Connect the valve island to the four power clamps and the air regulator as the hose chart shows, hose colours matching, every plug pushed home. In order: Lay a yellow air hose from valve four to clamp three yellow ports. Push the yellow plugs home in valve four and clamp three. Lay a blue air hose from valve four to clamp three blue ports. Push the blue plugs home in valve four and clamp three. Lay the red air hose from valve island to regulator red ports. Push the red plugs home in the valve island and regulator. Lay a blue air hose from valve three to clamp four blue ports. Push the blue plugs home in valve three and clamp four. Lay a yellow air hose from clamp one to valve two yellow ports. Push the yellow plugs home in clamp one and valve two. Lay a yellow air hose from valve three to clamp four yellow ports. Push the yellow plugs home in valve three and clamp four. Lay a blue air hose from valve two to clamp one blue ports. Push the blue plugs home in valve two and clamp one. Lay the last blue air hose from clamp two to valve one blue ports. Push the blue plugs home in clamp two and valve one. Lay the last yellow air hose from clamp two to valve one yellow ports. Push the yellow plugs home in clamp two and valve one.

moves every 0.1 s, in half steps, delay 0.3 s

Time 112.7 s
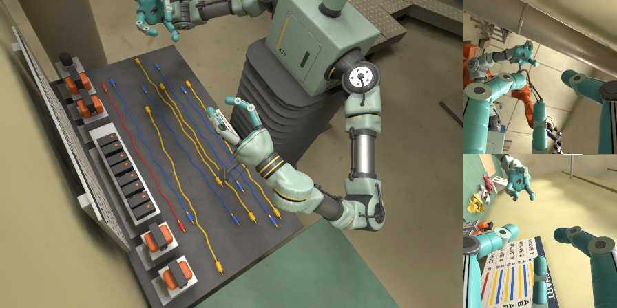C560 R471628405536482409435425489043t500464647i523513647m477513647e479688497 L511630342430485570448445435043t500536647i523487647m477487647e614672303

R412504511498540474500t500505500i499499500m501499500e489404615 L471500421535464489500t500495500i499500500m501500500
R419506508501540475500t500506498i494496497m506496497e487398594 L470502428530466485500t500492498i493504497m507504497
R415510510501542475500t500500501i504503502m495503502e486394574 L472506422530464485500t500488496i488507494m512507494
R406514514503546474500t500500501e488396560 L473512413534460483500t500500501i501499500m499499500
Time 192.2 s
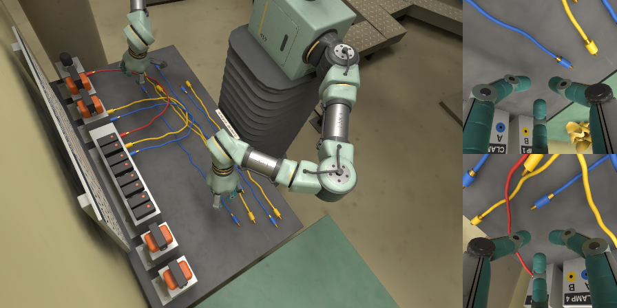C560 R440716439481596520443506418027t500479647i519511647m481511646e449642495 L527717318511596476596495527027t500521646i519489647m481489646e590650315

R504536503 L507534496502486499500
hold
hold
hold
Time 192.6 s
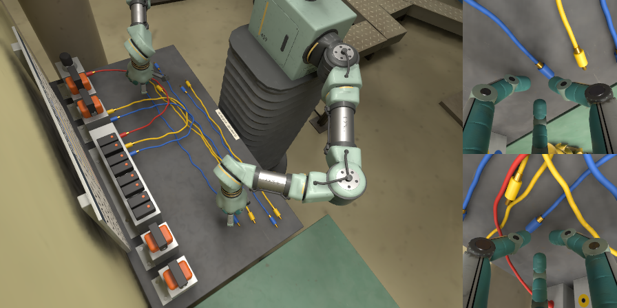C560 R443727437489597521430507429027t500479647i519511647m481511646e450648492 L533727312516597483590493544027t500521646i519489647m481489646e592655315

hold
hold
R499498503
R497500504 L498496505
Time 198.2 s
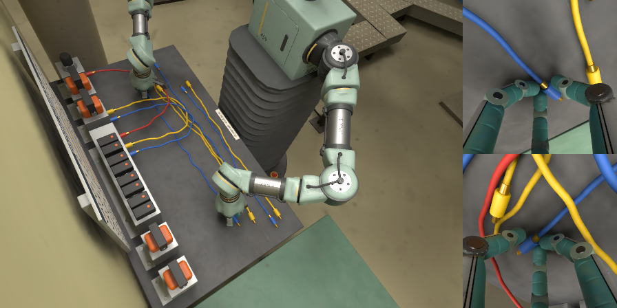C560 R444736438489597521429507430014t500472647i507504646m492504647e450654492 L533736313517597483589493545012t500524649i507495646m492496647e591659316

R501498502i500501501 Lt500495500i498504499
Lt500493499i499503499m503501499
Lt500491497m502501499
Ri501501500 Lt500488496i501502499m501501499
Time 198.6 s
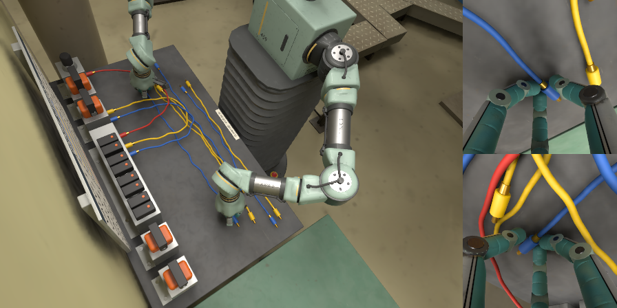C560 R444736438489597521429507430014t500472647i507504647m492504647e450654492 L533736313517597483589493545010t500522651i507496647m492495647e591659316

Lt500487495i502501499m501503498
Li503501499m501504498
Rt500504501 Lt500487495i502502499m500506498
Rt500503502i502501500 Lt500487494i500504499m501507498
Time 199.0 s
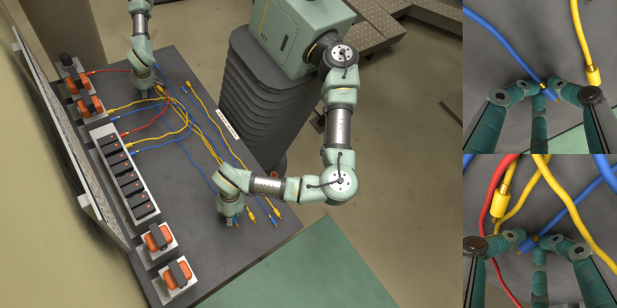C560 R444736438489597521429507430014t500472647i507504647m492504647e450654492 L533736313517597483589492545009t500519650i507495647m493494647e591659316

Rt500503502 Li499506499m502508498
Rt500503501i501501500
Rt500504501
Rt500504501i499500501
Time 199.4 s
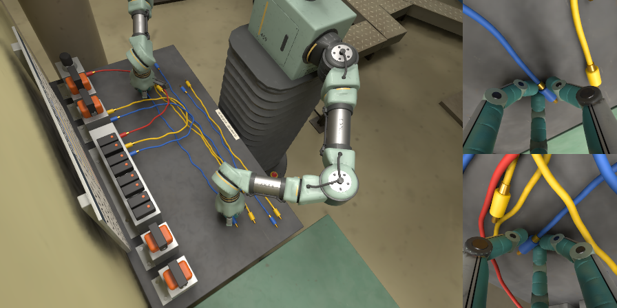C560 R444736438489597521429507430013t500475648i507504646m492504647e450654492 L533736313517597483589493545009t500517649i508494647m493493647e591659316

Rt500504501i497499500
Rt500504501i497498500m501499500
Rt500505500m502498500
Rt500507499i498497499m502499500 Lm501506499
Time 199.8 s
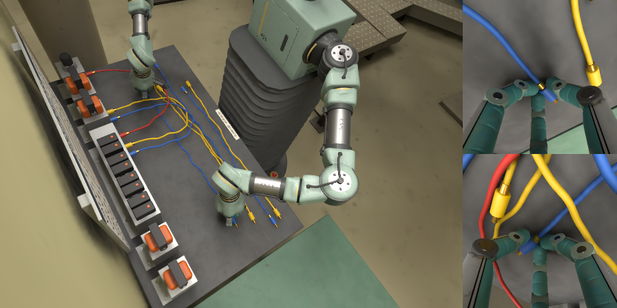C560 R444736438489597521429507430011t500477650i508505647m492505647e450654492 L533736313516597483589493545008t500517649i508494647m493493647e591659316

Rt500511496i498497498m501499499
Rt500513495i499497498m502499498
Rt500513495i500497499m502498498
Rt500513495i500496499m502496498
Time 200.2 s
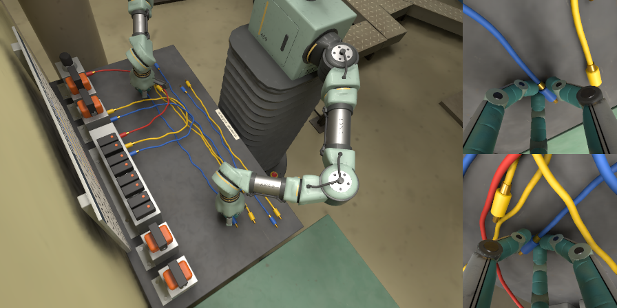C560 R444735438489597521429507430009t500479651i507504647m492505647e450654492 L533736313516597483589493545009t500517649i508494647m493493647e591659316

Rt500513494i500495498m502493497
Ri500494498m503492497
R501498502 L501498502
R501494502 L501494502
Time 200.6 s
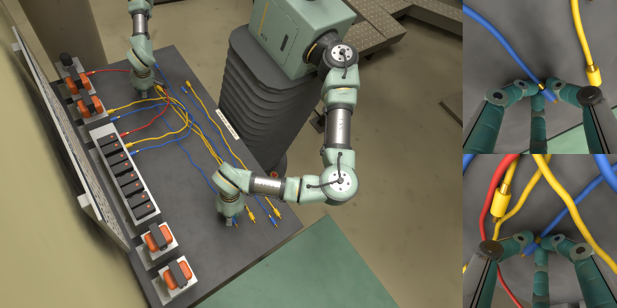C560 R444736438489597521429507430008t500482650i507506647m493507647e450654492 L533736313516597483589493545009t500517649i508494647m493493647e591659316

R503486501502500504500 L501486502496500500500
R504476500506500508500 L502476504489502496500
R509458495514498515500 L505458506480502492500
R516442492521494523500 L511442508473506487500
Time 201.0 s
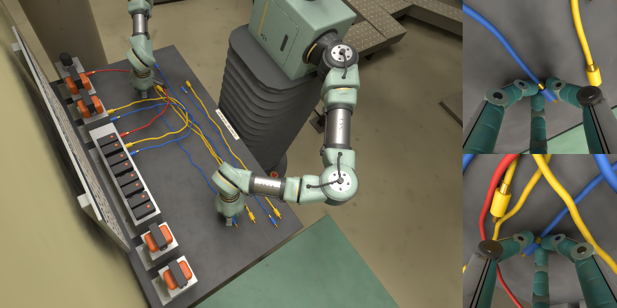C560 R443735438489597521429507430008t500482649i508506647m493506647e450654492 L533735313517597483589493545009t500517649i508494647m493493648e591659316

R530430485523484527500 L522430504469512487500
R543426478522476525500 L535426502471520488500
R550430475514466520500 L540430500478530491500
R542440472508460512500 L531440500487538496500
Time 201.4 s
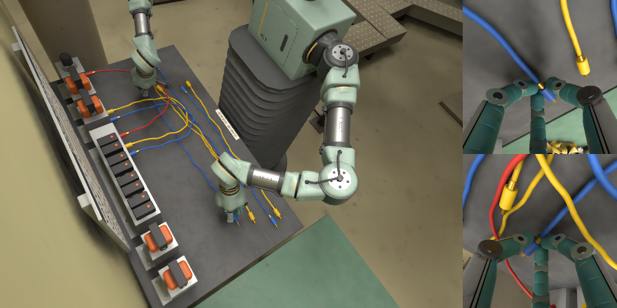C560 R445729437480594528430507429008t500482649i508506647m493506647e450649487 L534729314520594472590494544009t500517649i508494647m494493648e589656315

R521458476504456507500 L501458502492544497500
R494474479502454504500e498510505 L467474506496546500500
R472488481500454500500 L436486510498548501500e477520503
R459496485499454498500 L419494517499550503500
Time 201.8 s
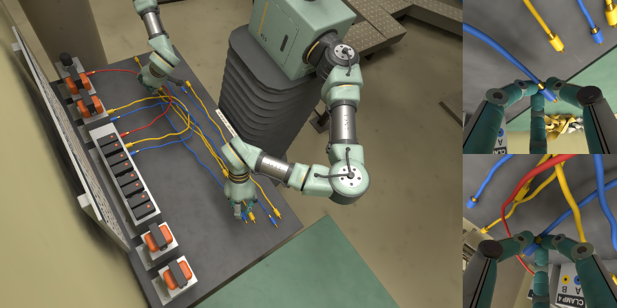C560 R451718433465589530444506417008t500482649i508506647m493506647e452638477 L539718313518589458596494529009t500517649i508494647m493493648e592650314

R455500487496454497500 L410498526501550502500
R455500491496454497500 L405498539504552503500
R457500495496454497500 L399498553505552502500
R457500499495454496500 L397500566505552502500
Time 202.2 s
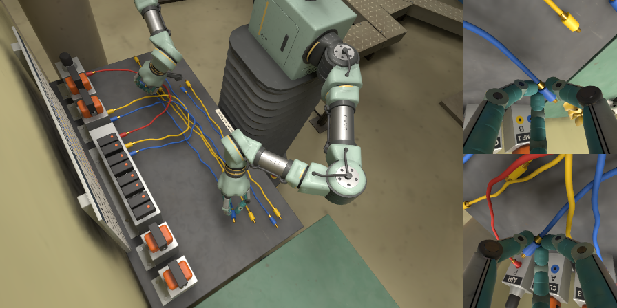C560 R446717428457589518470506405008t500482649i508506647m493507647e451642481 L527717315503589454600495498009t500517649i508494647m493493648e589652315

R458502501495454496500 L393500572505550502500
R456502502496454493500 L393502577507550501500
R459504503498454492500 L393502581509550500500
R460506505499454489500 L395506585510550497500
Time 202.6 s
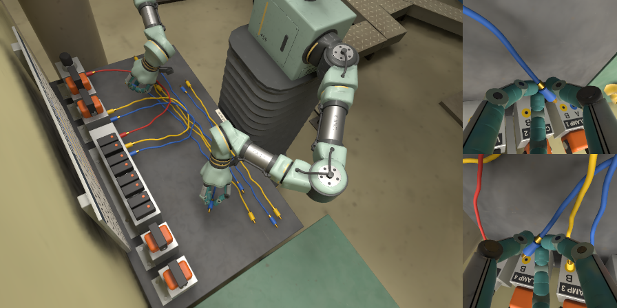C560 R440717427456590507493504400008t500482649i508506647m494507647e450646488 L512717322491590457596496472009t500517649i508494647m494492648e581655316

R463506507501454488500 L398508590512550496500
R465508507500456487500 L400508594512548494500
R466508508502456486500 L400508596512548494500
R467512506502458486500 L402510590512548494500
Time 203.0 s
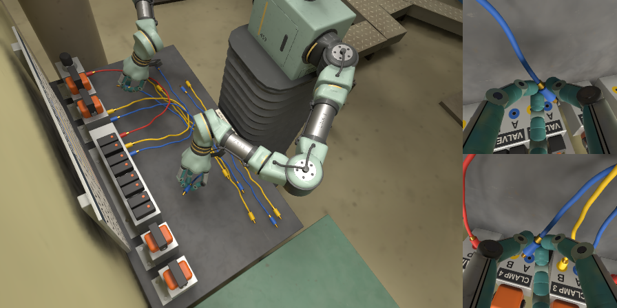C560 R432719427462592494522503403008t500482649i508506647m493507647e450652500 L492718337481592467583497444009t500517649i509494647m494492648e565659322

R464514500502458486500 L413514571512546494500
R465518493503462487500 L425518547512542492500
R464522487504466489500 L444522517510536493500
R471520483504472491500 L459522499508530494500
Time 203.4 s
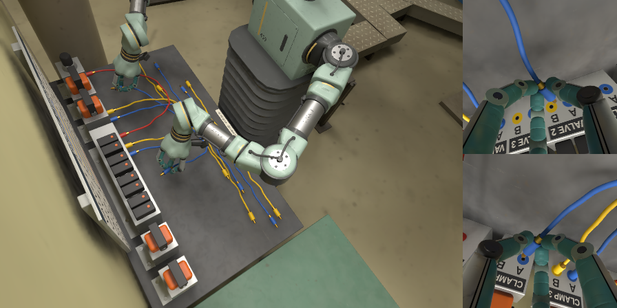C560 R427720428471595488542502409008t500482649i508506647m493507647e450654504 L477720351478595478567498426009t500517649i509494647m494492648e554661328

R482514487 L478514491
R494504492501490497500 L492506493502510499500
hold
hold
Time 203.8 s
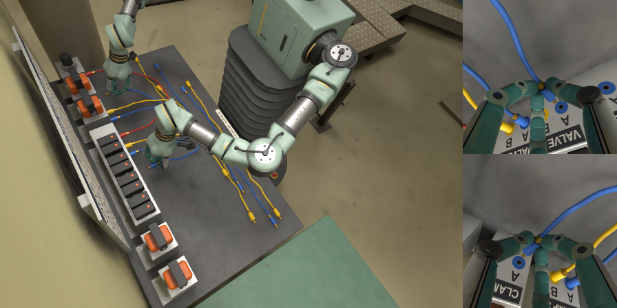C560 R421725425480597485559500419008t500482649i508506647m493507647e451658502 L467725354479597488550500413009t500517649i509494647m494492648e545665335

hold
hold
hold
hold
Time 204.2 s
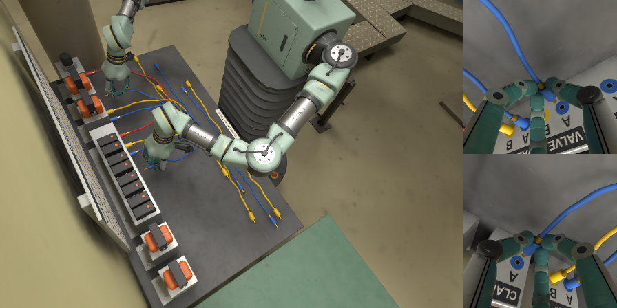C560 R421725425481597485561499420008t500482649i508506647m493507647e451658502 L467725354478597488548500412009t500517649i509494647m494492648e545666335

R504496498 L504496500
hold
L504496500
hold
hold
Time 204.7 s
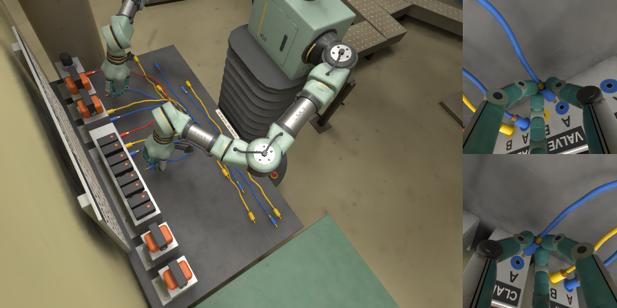C560 R421725425481597485561499420008t500482649i508506647m493507647e451658502 L467725354478597488548500412009t500517649i509494647m494492648e545666335

R496498497499500503500 L495498496499498503500
R491498491 L489500492497494504500
R485498488499502503500 L483500488498492505500
R484498486497502504500 L481500489496492506500
R486498489 L486498489
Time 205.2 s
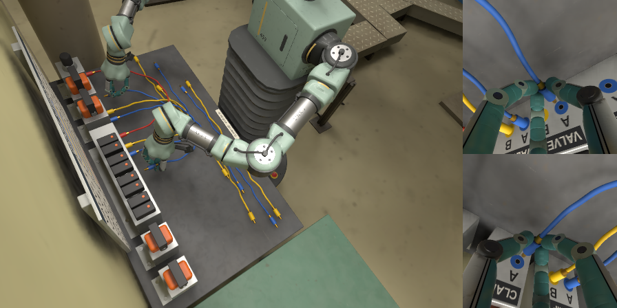C560 R420725424480597485561500420008t500482649i508506647m493507647e451658501 L466725353478597488549500413009t500517649i509494647m494492648e545666335

R489498492 L489498492
R493496495 L492496493
R495496494 L493496495
R493496495 L493496495499500503500
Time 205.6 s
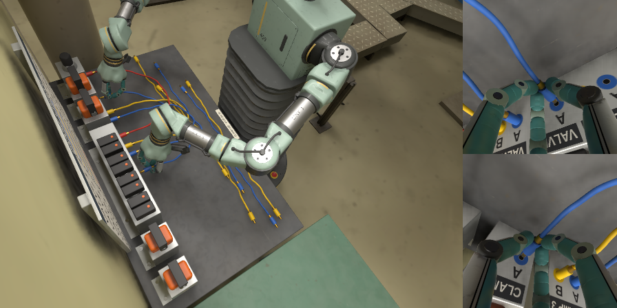C560 R417725422479596484560500420008t500482649i508506647m493507647e451659499 L463725351476596485552500415009t500517649i509494647m494492648e544666336

R493496495 L493496495
R493496495 L495498494498500505500
R495496494 L495496494
R495496496
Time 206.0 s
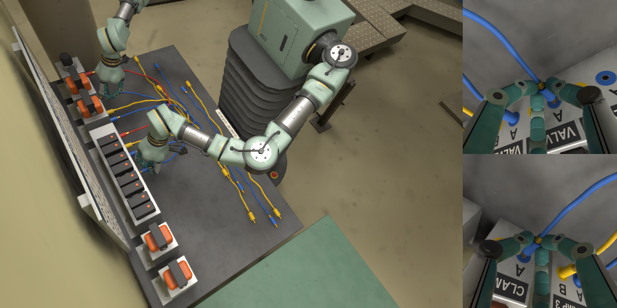C560 R416725421479596484560500420008t500483649i508506647m493507647e451659498 L461725350475596485552500415009t500517649i509494647m494492648e543666337

hold
hold
hold
hold
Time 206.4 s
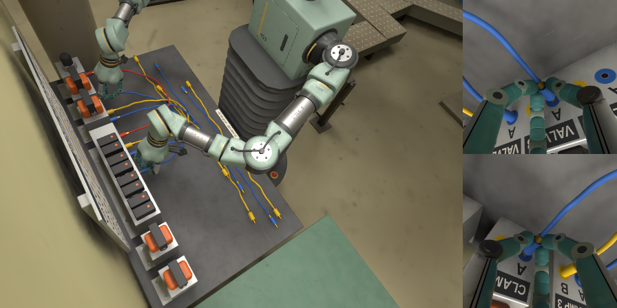C560 R415725421479596484560500420008t500483649i509506647m494507646e451659496 L461725350474595485552501415009t500517649i509494647m494492647e543667337

hold
R502496499499500507500t500500497i508504499m488503500 L502498499494500505500t500501497i507497499m489498499
R503498501497500515500t500498496i511506499m485504500 L502498499489502510500t500503497i510495499m485497499
R505500502493498526500t500498496i512506499m484504500 L503502501480502517500t500503496i511495498m484497498
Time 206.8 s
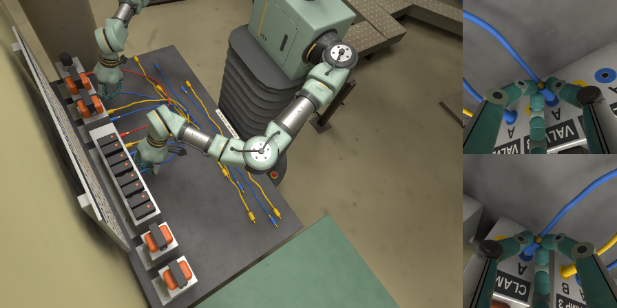C560 R415725421479596484560500420008t500482649i509506647m494507646e451659496 L460725350474595485552501415009t500517649i509494648m494492647e543667337

R508504503489498535500t500498498m491503500 L506502504473502523500t500503498i508496499m486497499
R506504504487498540500t500499501i501500501m495502501 L506502504468502525500t500501500i502499500m488498500
R505504502485498541500i498499501 L505504504466504526500t500500501i499501501m491498501
R505506502486498543500m501500501 L504504503467504528500i497501501m493498502
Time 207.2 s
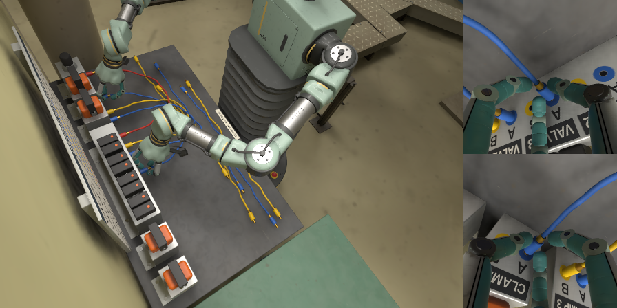C560 R414726421470594482560504420024t500481645i518511646m483510646e451659498 L460726349468592478551498414023t500520645i518490646m485491645e545668336

R505504502486496543500i498499500m503499500 L504506503467504528500t500499501m495499502
R505504502486496543500 L504506500467502528500m498499502
R504504500484496544500m503499500 L505506502467502528500m501500502
R503504501484498544500 L504504500465504529500m506501501
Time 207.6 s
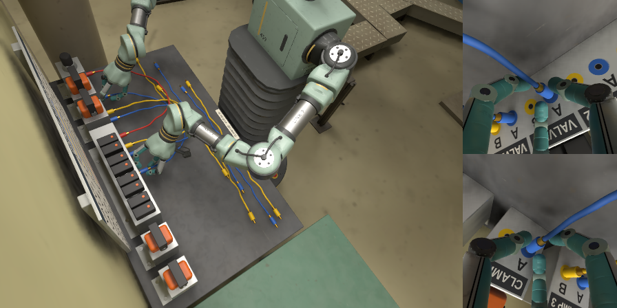C560 R414726421449582475559512420027t500480646i518510647m480511647e452664504 L460726349454581463551489414028t500520646i518490646m477489645e548672336

R501504502484498544500 L504504500465504529500m507502500
R500502500487498545500 L504504498465504529500
R500502500487498545500e520546503 L502504499467504528500
R502502499487496545500 L502504499467504528500
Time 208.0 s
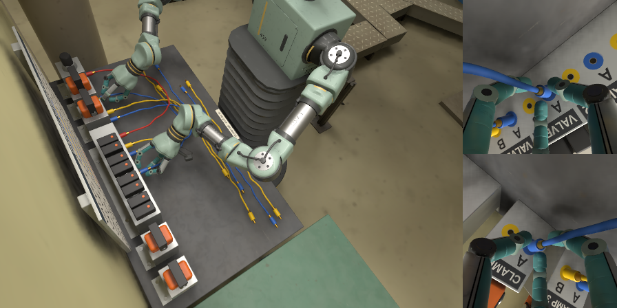C560 R414727421432566468557519420024t500480647i517510646m483510647e455671508 L460727349442564450551481416026t500519647i517490646m478489647e550678337

R502500499485496541500 L502502499469504527500m501500500
R502500499489498530500 L503502501476502519500
hold
R502496499497500508500
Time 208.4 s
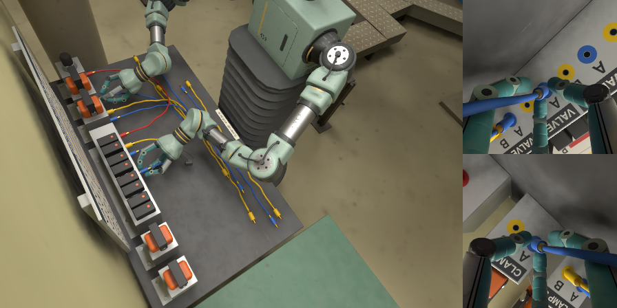C560 R413727421418542462552528419024t500480647i517510646m483510647e459681510 L460728348431541440554473420023t500519647i517490646m482490647e553686340

R503496501
hold
hold
Rt500505500i496498500m504497500 Lt500495500i496503500m505502500
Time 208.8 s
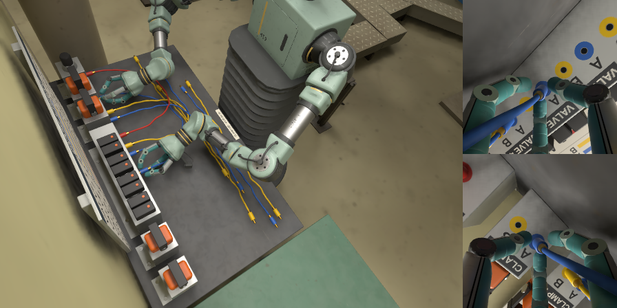C560 R413727420415534460550529418024t500480647i517510646m483510647e460683510 L460728348429534438555471421023t500519647i517490646m483490647e553688341

hold
Rt500505500i496498500m505497500 Lt500495500i496503500m505503500
Rt500505500i496497500m505497500 Lt500495500i496503500m500501500
Rt500505500i496497500m501500500 Lt500499500i496502500
Rt500501499i498499499m503499498 Li495502500m500500499
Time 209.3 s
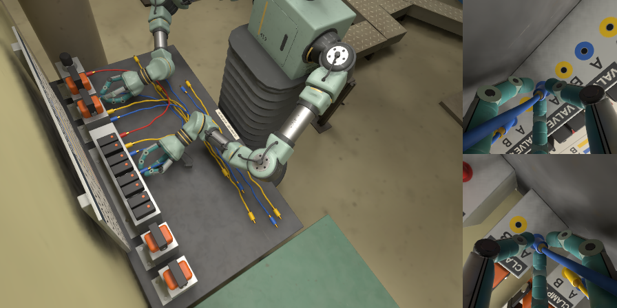C560 R413727421415534460550529418016t500484647i514508647m486508647e460683510 L460728348429534438555471421016t500515647i514492647m486491647e553688341

Rt500509495i487493493m514492492 Lt500494497i494503497m508505496
Rt500516490i479488485m523487485 Lt500485492i485509489m519511489
Rt500517491i479488485m522487485 Lt500481490i480512485m524514485
Rt500516491i480488486
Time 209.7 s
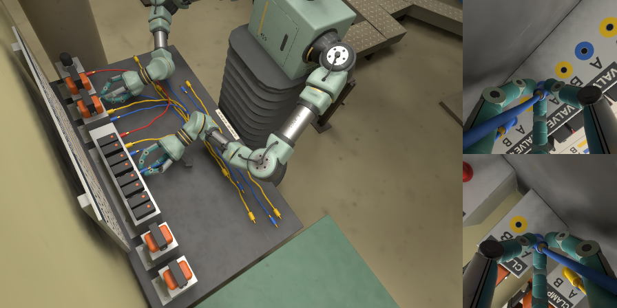C560 R413727421415534460550529418013t500486647i513508647m487508647e460683510 L460728348429534438555471421014t500514647i511493647m485491647e553688341

R500498500i481489487 L502496499
R495496496t500517491i480488486m522487485 L497496495t500481489i478514484m525516483
R489494492t500515491i481489487m521487486 L491494491t500480488i477514482m526517481
R485494488t500518490i478487485m523486484 L485494488t500478487i475515480m528518479
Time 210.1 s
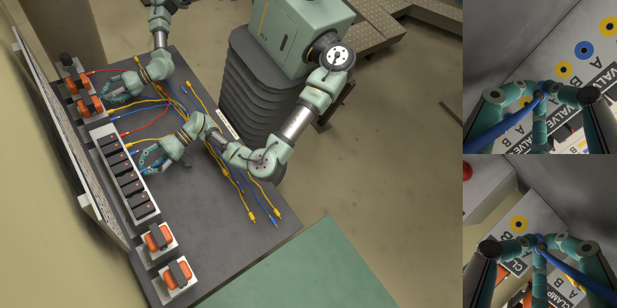C560 R413727420415534460550529418010t500488646i511507646m488507646e460683510 L460728348429534438555471421010t500512646i510494646m487492646e553688341

R479496486t500520488i476486482m526484481 L480496483t500477486i474516479m529519478
R478496484t500522487i473484479m529483478 L478496482
R477498485m528483478 L478498482i474515479m528519478
R479500486 L479500481
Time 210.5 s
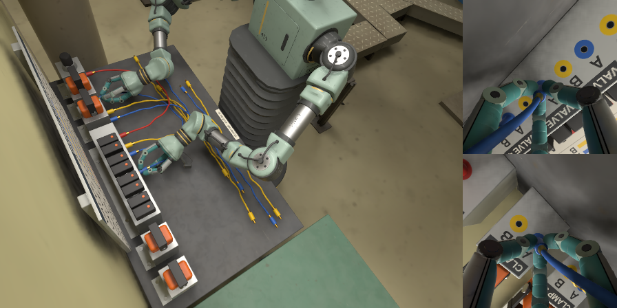C560 R412727420415534460550529418009t500488646i511506646m489507646e460683510 L459727348429535438554471421009t500512646i510495645m488492646e553688341

R483500488t500522486
Li473515479m528517478
hold
hold
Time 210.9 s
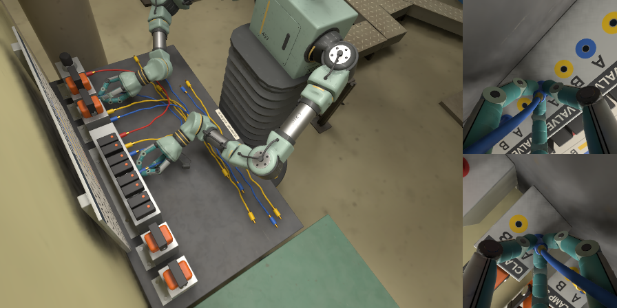C560 R411727419415534460550529418009t500488646i512506645m490507646e460683508 L458727347429534438554471421009t500512646i510495645m488492646e552687342

R493500495 L494500492
R501500502 L504500498
R506500504 L507500501
R510500506 L511500504
hold
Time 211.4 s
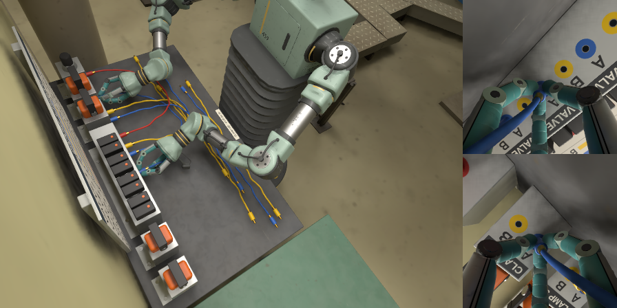C560 R411727419415534460550529418009t500488645i511506645m490507646e460683508 L458727347429534438554471421009t500512646i510495645m488492646e552687341

hold
hold
Rt500517491i479488486m522487485 L507498501t500482490i479512485m523514484
R505498502t500506497i492496496m508495496 L504498500t500494497i492505496m508505496
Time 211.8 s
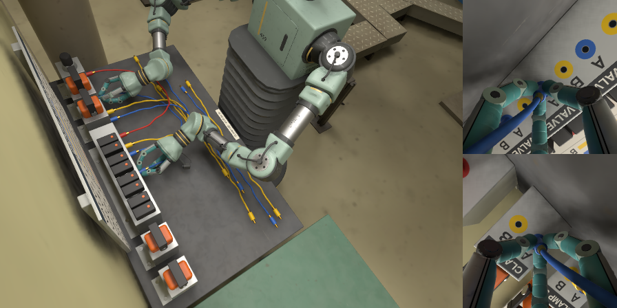C560 R411727419415533460550529418009t500488645i511506645m489507646e460684509 L458727347429534438555471421009t500512646i509494645m488492646e553688341

R503498501t500499500i501500500m499500500 Lt500501500i501500500m499500500
R502498499503500496500t500498500i502501500m498501500 L502498499502500499500t500502500i502499500m498499500
R503494501504502489500t500497499i503501499m498501499 L503494501508498494500t500503500i503499500m498499500
R504490500509504482500t500496499i503502499m497502499e486474489 L504490503513496486500t500504499i503498499m497498499
R510484502512508471500t500495500i504503500m495503500e480464488 L507482505522494477500t500506500i506497500m495498500e485472492
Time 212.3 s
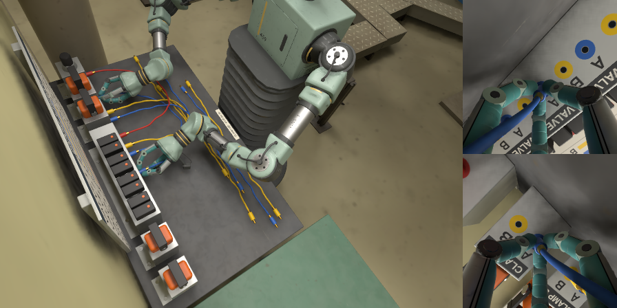C560 R411727419415534460550529418012t500486646i512507646m488507647e460684510 L458728347429534438554471421011t500513646i510494646m486491647e553688341

R513478503515508463500t500496501i504503501e478454482 L509478509528492470500m497499500e479464490
R518476504518510457500 L512476510532490466500i504498501
R519474506519510454500 L514474513534490465500t500502500
R522472509518512455500t500499500 L516472514535490467500
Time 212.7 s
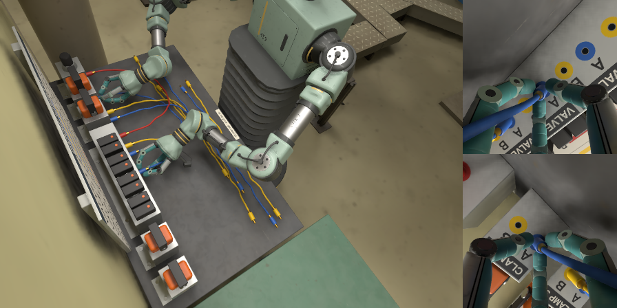C560 R412726420418545464551528418022t500481645i516509646m483510646e458679508 L459727348434545440554473420022t500519646i515491646m482489646e552685340

R522468511515514454500 L518466513536486468500i501499500
R525456519511518456500 L527456513536482473500
R526446525508524458500i500499500 L536446513536476477500
R528438533502530461500 L543440514536470482500e483448488
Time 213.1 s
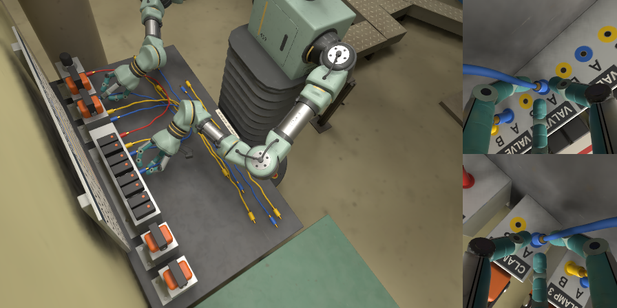C560 R414724421428564473552523418026t500480646i519511646m481511647e455673506 L461724349446565446554477419027t500521646i518489647m481489647e549681339

R529438539501536462500 L546438515535464485500i500501500
R527448549499544467500t500500501 L550448524532456488500
R526464561496554471500 L554462540527448491500
R524482573494564476500 L559482558523440493500
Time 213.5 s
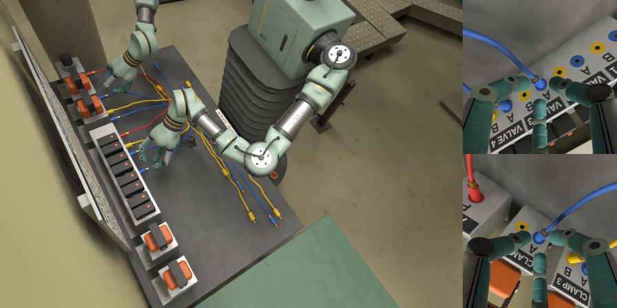C560 R418717425443581484546515413027t500479646i519511646m481511647e452664505 L466717352462581455561485422027t500521646i519489647m481489647e546674338

R522494583494572480500 L561494572520432494500
R523500589495576482500 L564500577518428495500
R522502592496578484500 L565502579516426496500
R522504592496580484500 L566504581516426496500
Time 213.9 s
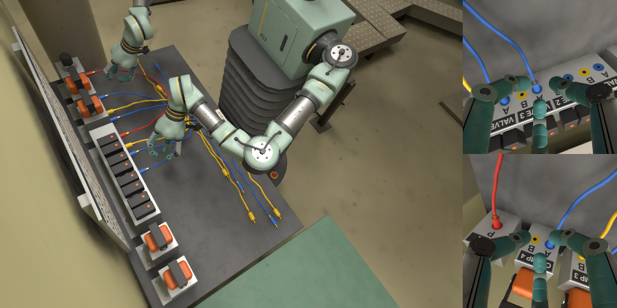C560 R423711434456590496522507403027t500479647i519511647m481511647e451656507 L475711357478590461579493439027t500522646i519490647m481489647e543664337

R521504590496580484500 L566506581516424496500
R521504590496580484500 L568506580517424498500e473464523
R521504590496578484500 L567504578517426498500e481472516
R521504586496574484500 L562504574517430498500e485480514
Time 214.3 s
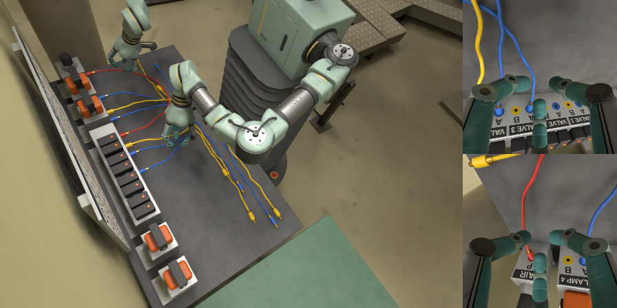C560 R426712450466594511479504402027t500479647i519511647m481511647e451652513 L485712370495593465597496475027t500521646i519490647m481489647e536653340

R519504578495568487500 L557504568516436496500e489486510
R514500554497548490500 L541502544512454496500e496496505
R508498529 L523500524
hold
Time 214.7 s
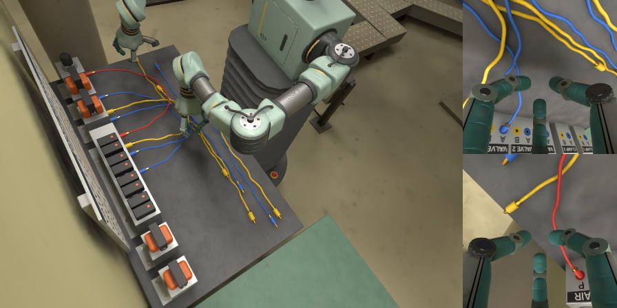C560 R430713465482596520440505420027t500479647i519511647m481511647e453648522 L496713384508596474599496516027t500521646i519490647m481489647e533646343

hold
hold
hold
B500504500
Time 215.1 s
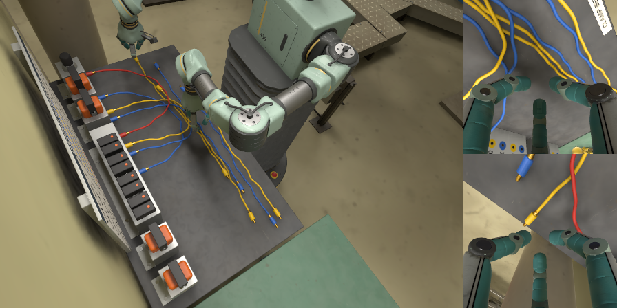C560 R431713472491597521425507435027t500479647i519511647m481511647e455647527 L501713390514597481593493535027t500521646i519490647m481489647e532645343

B499515500
B499530500
L511498490501500502500 B498543500
L512498487 B498553500
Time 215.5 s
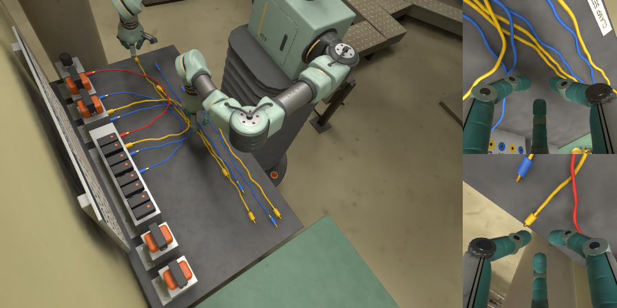C560 R431714472491597521425507435027t500479647i519511647m481511647e455647526 L501714389515597481593493535027t500521646i519490647m481489647e532645343

B497557500
B497555500
B498547500
B499536500
